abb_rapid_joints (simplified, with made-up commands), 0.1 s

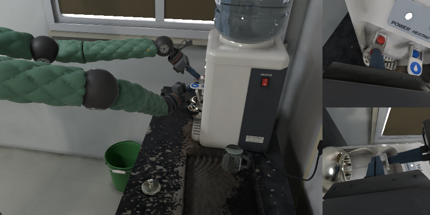R joints 75 19 -119 53 -45 -56 -133, 1144 -179 193, 97 8 21, -22 22 95, 2. L joints 65 -7 -44 36 -140 46 -5, 1143 -180 241, 60 -42 -68, -57 -82 0, 0. Torso joints 796. Camera 326 -1082 825, 48 70 -53, 82 -57 0
T_ROB_R: MoveAbsJ [75.2,19.3,-119.3,52.7,-44.8,-55.9,-132.5], v10, fine, tool0;
T_ROB_R: g_MoveTo 1.9;
T_ROB_L: MoveAbsJ [64.8,-7.3,-44.5,36.4,-139.6,45.9,-5.4], v10, fine, tool0;
T_ROB_L: g_MoveTo 0.0;
Set_torso [796.0];

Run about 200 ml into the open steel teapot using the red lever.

T_ROB_R: MoveAbsJ [75.2,19.3,-119.3,52.6,-44.9,-55.9,-132.5], v10, fine, tool0;
T_ROB_R: g_MoveTo 0.0;
T_ROB_L: MoveAbsJ [64.9,-7.5,-44.5,35.7,-139.5,45.8,-5.6], v30, fine, tool0;
